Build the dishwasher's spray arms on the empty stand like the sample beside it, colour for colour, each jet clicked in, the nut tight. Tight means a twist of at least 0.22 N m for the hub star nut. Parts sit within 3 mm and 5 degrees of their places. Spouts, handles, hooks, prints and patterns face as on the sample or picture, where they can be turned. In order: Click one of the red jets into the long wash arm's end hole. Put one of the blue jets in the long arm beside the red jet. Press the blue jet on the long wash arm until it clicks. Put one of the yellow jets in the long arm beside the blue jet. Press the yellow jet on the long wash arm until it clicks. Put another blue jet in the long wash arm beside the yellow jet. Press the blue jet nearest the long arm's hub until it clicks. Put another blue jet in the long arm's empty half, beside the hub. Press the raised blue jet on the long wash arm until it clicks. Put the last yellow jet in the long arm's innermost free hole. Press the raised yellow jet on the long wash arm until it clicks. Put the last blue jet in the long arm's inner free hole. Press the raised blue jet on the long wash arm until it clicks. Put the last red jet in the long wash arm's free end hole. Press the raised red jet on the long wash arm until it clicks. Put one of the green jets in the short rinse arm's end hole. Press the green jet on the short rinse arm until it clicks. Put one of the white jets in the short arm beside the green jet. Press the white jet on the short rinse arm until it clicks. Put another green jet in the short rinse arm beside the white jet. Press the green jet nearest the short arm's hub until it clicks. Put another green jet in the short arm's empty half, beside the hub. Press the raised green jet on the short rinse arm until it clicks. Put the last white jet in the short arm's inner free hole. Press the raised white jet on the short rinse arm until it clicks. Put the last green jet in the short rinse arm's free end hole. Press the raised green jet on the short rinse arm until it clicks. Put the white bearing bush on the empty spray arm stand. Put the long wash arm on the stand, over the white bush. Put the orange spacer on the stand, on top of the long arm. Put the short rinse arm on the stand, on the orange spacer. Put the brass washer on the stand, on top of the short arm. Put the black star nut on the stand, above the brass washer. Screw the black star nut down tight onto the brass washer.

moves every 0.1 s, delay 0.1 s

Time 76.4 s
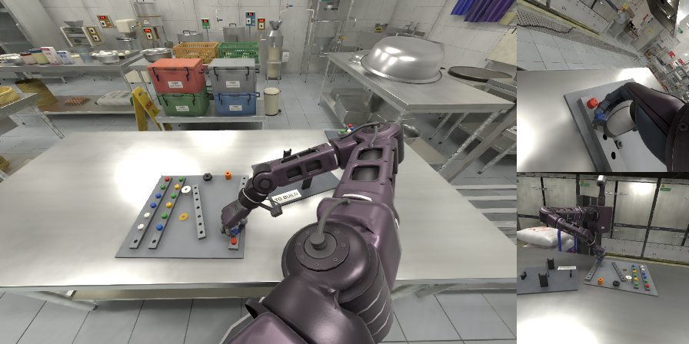C544 R483624311496600500413497451008t514529604i520547605m504550604r491536547l482535543e564556327 E448544

R499500501t500499500i500501500m500501500
R499499500t500497500i500503500m500503500
R499494500t500495500i500504500m500505500
R499487500t499490500i500512500m500511500r500500503l500500502
R499482499500498500500t499492500i500513499m501508500r500499503l500499503
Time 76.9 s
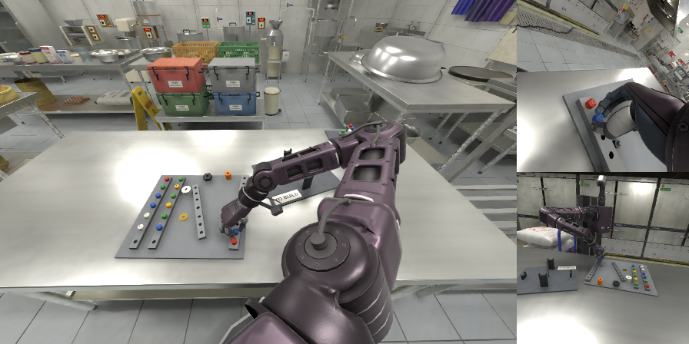C545 R483622311496600500413497451016t514524604i520552605m504554605r491536547l482535543e565555326 E448544

R499481499500496500500t499495500i500508499r500498506l500498505
R499487499500490500500i500502500r500499503l500499503
R499493499499485500500r500500503l500500503
R498497500499482500500r500500502
R498497500499482500500i500499500
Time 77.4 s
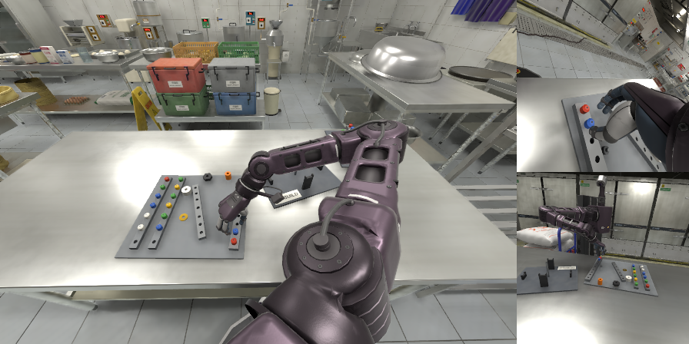C545 R483615311496600498422496437031t513518604i520562605m505561605r492534553l481533548e565555326 E448544

R499497499499483500500r500500502l501500501
R500497499500485499500
R499498499500490499500r500500501
R499499499500494500500l500499501
hold
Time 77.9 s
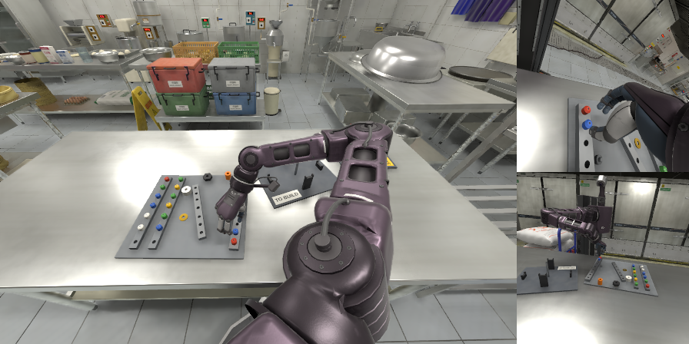C545 R483614311497600497441496420031t513518604i520561605m505561605r492534555l482533549e560557329 E448544

hold
hold
Rt508484500i499496500m498495501r500499496l501500496
Rt508484502i499490498m498491497
Rt508486501m499491497r500499496
Rt508490499i500490497m500491496r500498497l500499498
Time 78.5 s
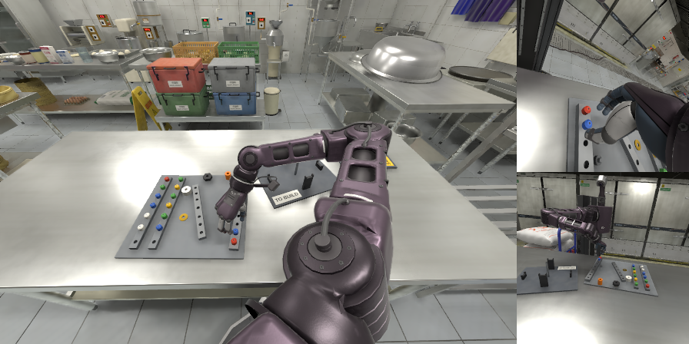C545 R483614311497600497442496419038t518507605i519557605m504557605r492533552l482532547e560558329 E448544

Rt508491498i499491497m500491496
Rt508492498i499491496m500492495
Rt508495498i499491496m500492495
Rt508498498i499492495m501492494
Rt509500498i499492495m501493494
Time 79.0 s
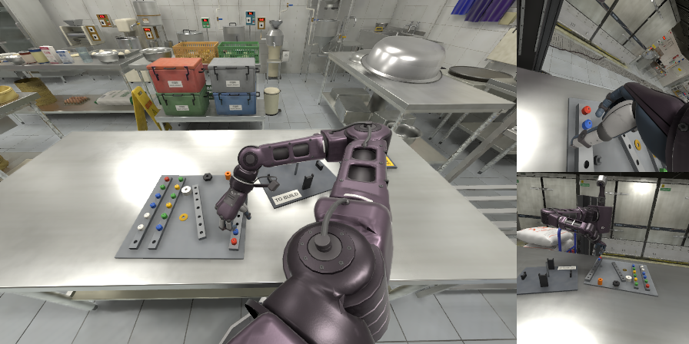C545 R483614311497600497442496419037t530493604i518542599m504543597r492532550l482531545e560558329 E448544

Rt508500498i499492495m500493494
Rt508500498i499493494m500493493
Rt507500498i499493494m501494493
Rt519502492i499494491m500489484
R500503499498500501500t520502492i499495492m500490485
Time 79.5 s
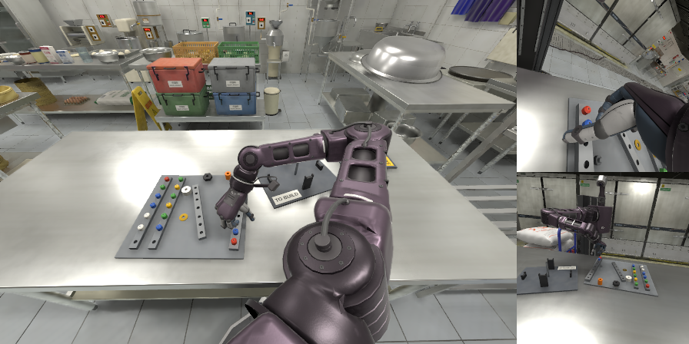C545 R483614311497600497442496419025t543493600i516530591m505532587r492532550l482531545e560558329 E448544

R501506499496500503500t518503491i500497493m500494486
R501508499494500504500t516503490i500498493m500499490
R501508499494500504500t518505488i500499494m500501493
R501508499495500504500t516505488i500500494m500502494
R501507499495500504500t515506486i500500494m500503494
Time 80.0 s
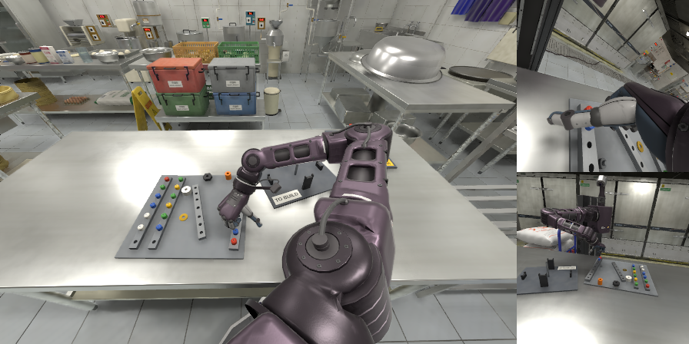C545 R483617310492599489442487419015t572497586i516525579m505524567r492532550l482531545e560558329 E448544

R501507498494500504500t514508484i500501494m500503495
R501508499494500504500t513507484i500501494m500504495
R501508499495500504500t510507484i500501494m500504495
R501508499495500504500t509508483i500502494m500504495
R501507499495500503500t508509482i500502494m500504495
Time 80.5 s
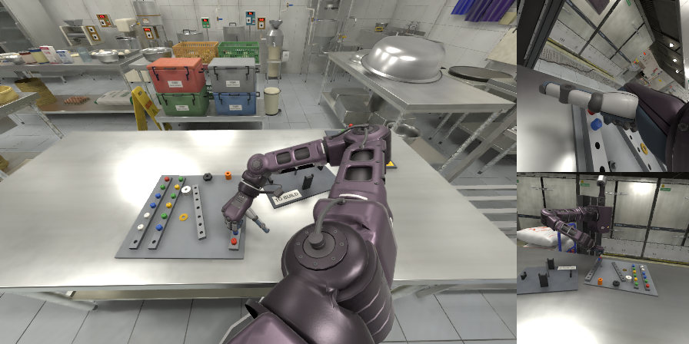C545 R484621310485597479444474422008t594507563i516526569m505529559r492532550l482531545e561559329 E448544

R501506499496500503500t506508485i500502495m500503497
R500503499t504507485i501503495
Rt502505490i501503495
Ri501503495
Ri500503496
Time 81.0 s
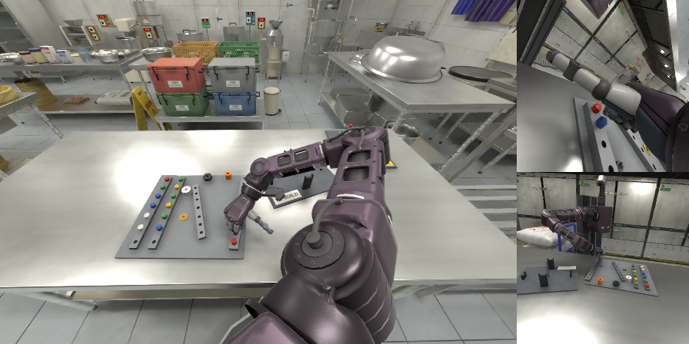C545 R484623310481595474445467423000t603519539i517530560m505533554r492531549l482532545e560560329 E448544

Ri500504496
Ri500504496
R500504499i500501499l501501500
R500511499i500501499
R500514499
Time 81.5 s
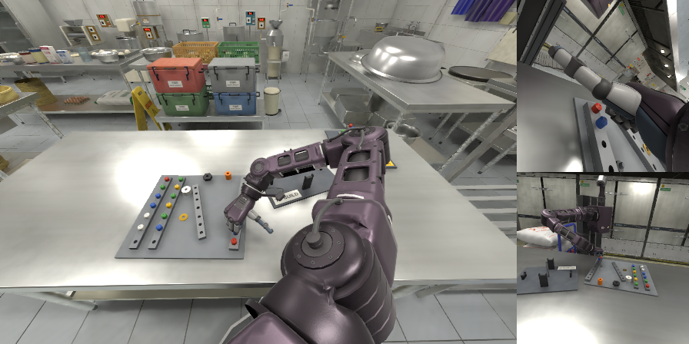C545 R484624310481595474445468423001t603521537i517535554m505533554r492531549l482532545e560560329 E448544

R499510499l501500500
R499507500
R500506500
R500507501l501501500
R500507501
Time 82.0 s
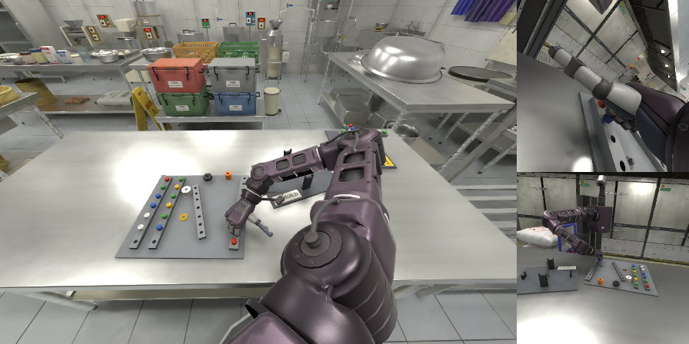C544 R484628310481595474445467423001t603521537i517535554m505534553r492532549l483532545e559562330 E448544

R500507501
R500508500l501500501
R500509500
Rm500500501
hold
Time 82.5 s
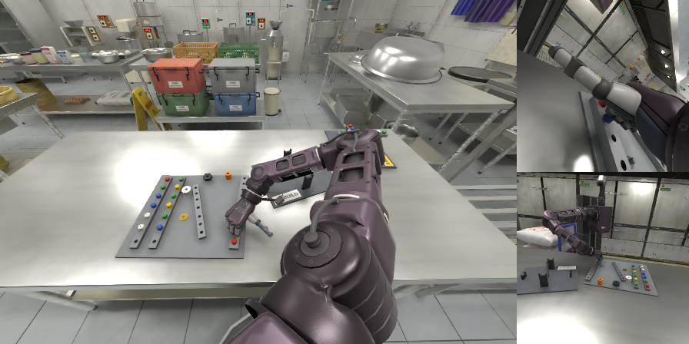C544 R484629310480594474445467423002t603521537i517535554m505534553r492532550l484533546e559562330 E448544

hold
R500501500m500499501
R499492499
R499480498
R499472498
R500480498
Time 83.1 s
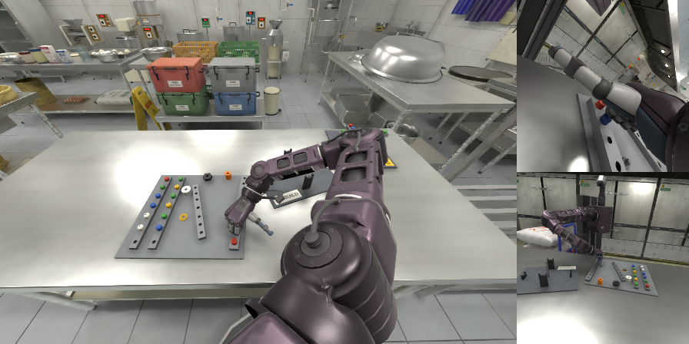C545 R484625309481595474445468423002t603521537i517535554m505534553r492532550l484533546e560560329 E448544

R499492499
hold
hold
R496494501t497493512i500496509m500497512r499502506l499500504
R490488503501502499500t483484536i500500533m500510542l498500504
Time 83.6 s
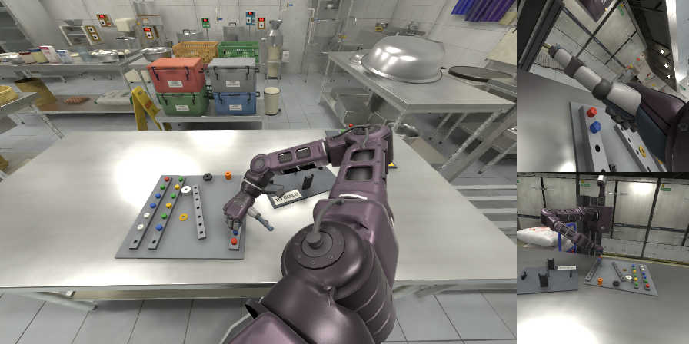C545 R484620310481595474445468423001t603521537i517535554m505534553r492532550l484533546e561558328 E448544

R475491509502505497500t462479553i503523550m501525550
R461498515503508495500t439484552i504528540
R452502519504510495500t424496534m501519514
R449503520505510496500
R448502521505510496500t469509503
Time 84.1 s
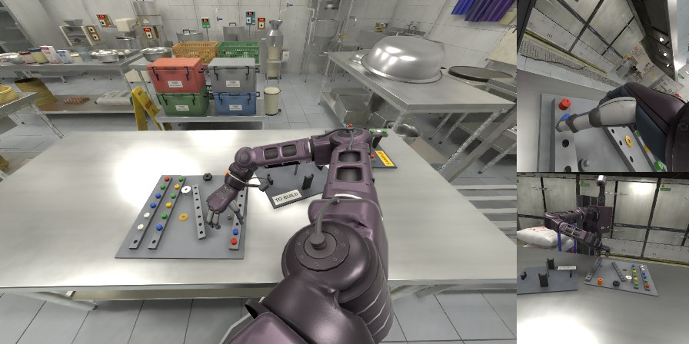C545 R470617316484597479436474428046t543497601i520556605m506556605r491534556l482532550e552564333 E448544

R448502521505511495500t491509500e454509512
R448503521505511495500t498511500
R447503521505511495500t500513500
R448503521505510495500t500512500
R450503520505510496500t500506499i500497499m500497499r500500499
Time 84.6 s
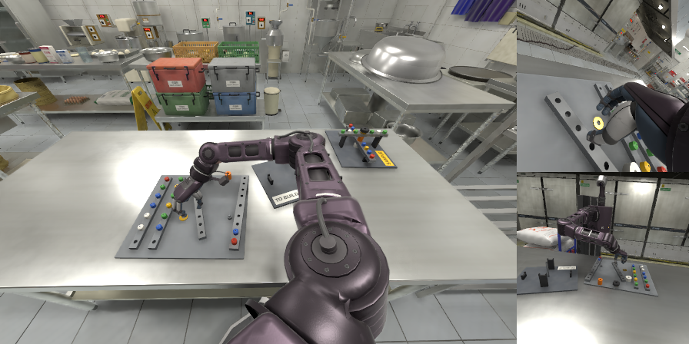C545 R442619327491599489421486440034t513512605i520558605m505558605r491534556l482532550e528569338 E448544

R458505517505509496500t501519495i499490497m500490496r500500498l501501499
R468507513505507497500t500507499i500498500m500498499r500500499l501500500
R482510507503504498500t501515496i499495499m500495498r500500498l501501499
R493512503t499493502i500506502m500507502r500500501l500500501e491501498
R499508500e498501499
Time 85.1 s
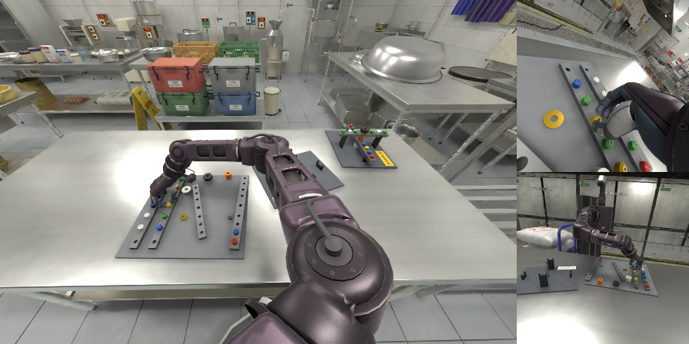C545 R423622335497600497413496450012t513528602i520553604m505553603r491534554l482533549e508571337 E448544

Rt499489503m500506502e501500500
hold
Rt500498500
hold
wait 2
R501499499
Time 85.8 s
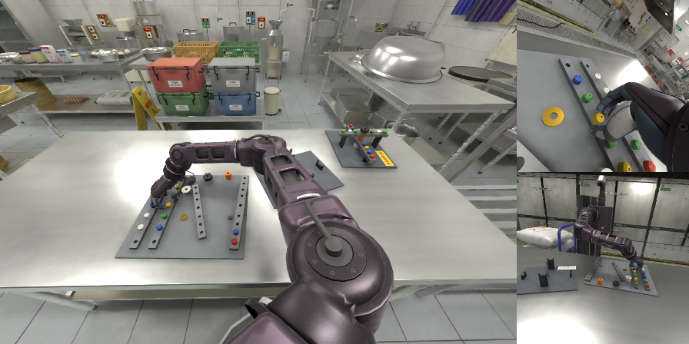C545 R423624336497600497413496451025t512520604i519558605m505558605r491534555l482533550e507571337 E448544

hold
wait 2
R499499498t500504500i500495500m500495500
hold
Rt500504500i500494500m500495500
R500498499t500504500i500494500m500495500
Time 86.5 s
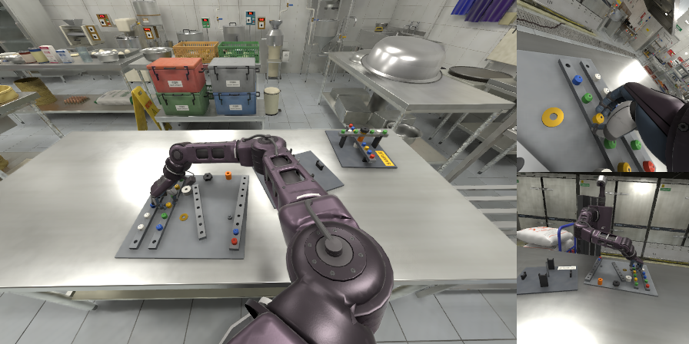C545 R423624336497600497413496451018t512523604i519553606m505554605r491534555l482533550e507571337 E448544

R501494498i500494500m500495500
R505489497t500503501i500494500m500495500
R516488495t500499500m500500499
R528491491t501509498i499494498m500495498r500500499l500500499
R539494488t502518493i498491496m499491496r500500497l500500498
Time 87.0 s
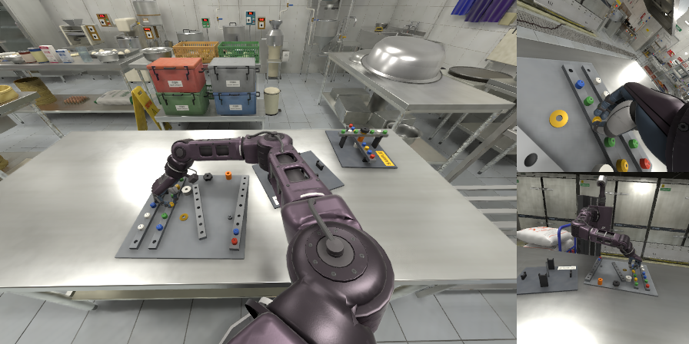C545 R427620334497600498413496451009t512526605i520546606m505549605r491534555l482533550e511569338 E448544

R546496485t500504500i501497500m500496501r500499500l501500500
R550497484500500500500t499499502m500498502r500500501
R551498484t500498502i501499501m500499502
R550498484t500502501l500500501
R550498484t500505500m500498500
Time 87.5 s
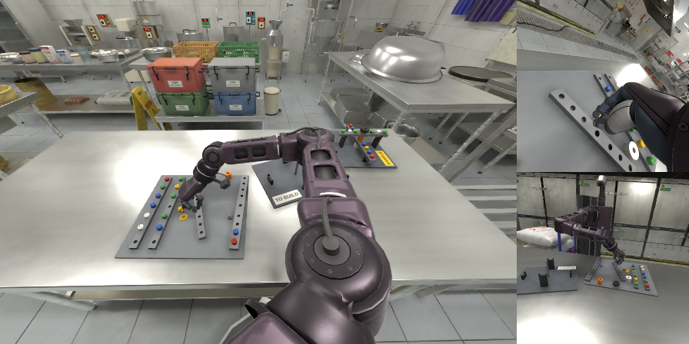C545 R452619327496600498413495451000t513532604i520542606m505543605r491534555l482533550e535566338 E448544

R550498484t500504500i499499500
R550497485t501511496i498494498m500494497r500500499l500500499
R546498486t501509496i499495498m500495497r500500497l501500498
R539498488t500502499i500498499m500498499
R528499491t500503499l500500498
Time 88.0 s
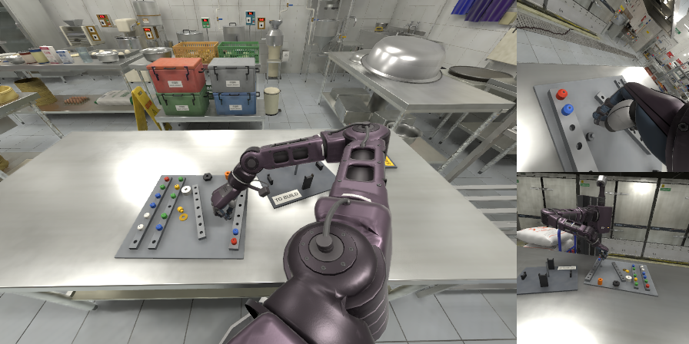C545 R477617320496600498413495451000t512535604i520540605m506541605r491534554l482533549e559558330 E448544

R517499494r500500498l500500498
R507500497r500501498
Rl500501499
hold
hold
hold
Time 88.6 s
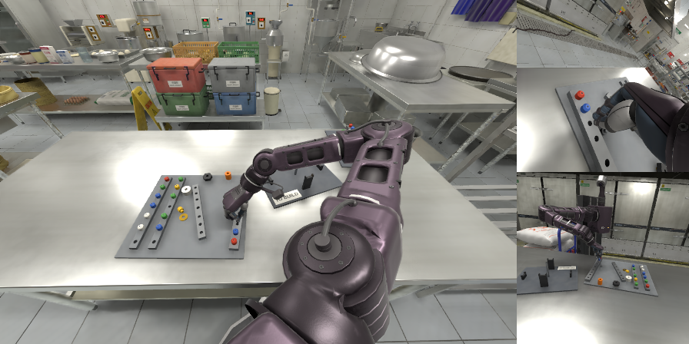C545 R484617318496600497413495451000t512534605i520539605m505541605r492535551l482534546e567554325 E448544

hold
R499500500
hold
hold
R499500499
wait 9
Ri500501500
hold
hold
hold
Rt500504498
hold
Rm500498499
hold
Rt500502500i501505502
Rt500490503i502517504m499493491
Rt500476503i500533503m498489476r500500501l501500501
Rt498462500i495541499m500494464r500500502l500500501
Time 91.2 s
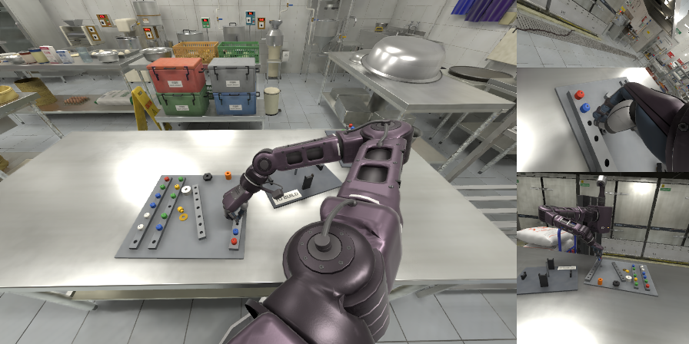C545 R483617318496600497413495451000t512532605i520544606m505540603r492535551l482534546e566554325 E448544

Rt501470498i494532497m501502469l500500501
Rt501477496i495520496m501505483r500500502l500500501
Ri496510497l500500501
Rm500502497r500500502l500500501
Rl500500501
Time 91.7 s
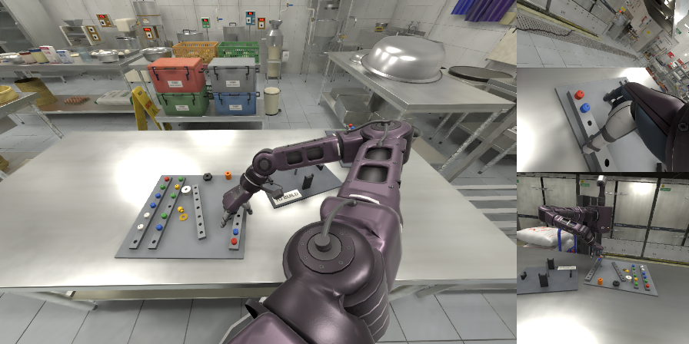C545 R483617318496600497413495451057t512492604i515587605m505535564r492535554l482534548e566554325 E448544

hold
Rr500499501
R496500500500502500500t500509501i499490501l501499501
R489501502500507500500t500511501i499488501
R482502504500512499500t500514501i500488501
R476502506500516499500t500512500i500489500
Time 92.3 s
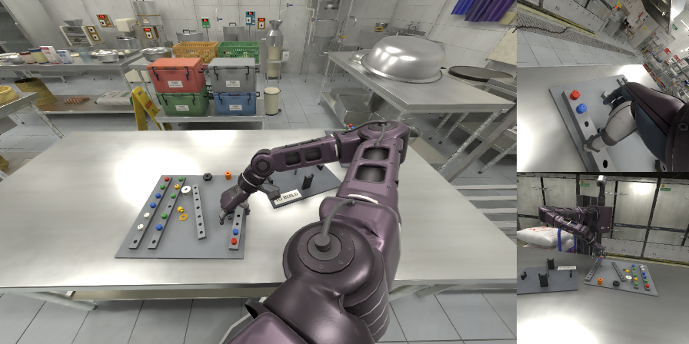C545 R481618319496600498410495457046t513499605i512578605m505537562r492534556l482533550e565555326 E448544

R472502507500519499500t500512500i500489500
R470502508501520499500t500504500i500496500
R470502508501520500500t501519498i502484498m500500499r500500498l500500499
R471502507500520500500t500503500i500496500m500500501r500500499l500500501e477508511
R471503507500520499500t500502500r500500501
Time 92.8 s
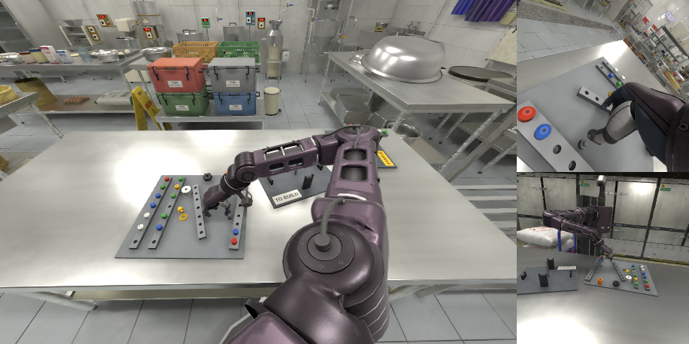C545 R466619323497600499401497489020t513517604i513561605m505537562r492534555l482533549e556560331 E448544

R470502508500520499500m500500501r500500501l500500501
R471503507500520500500i500502500
R471502507500520500500
R472502507500520499500
R471502507500520499500
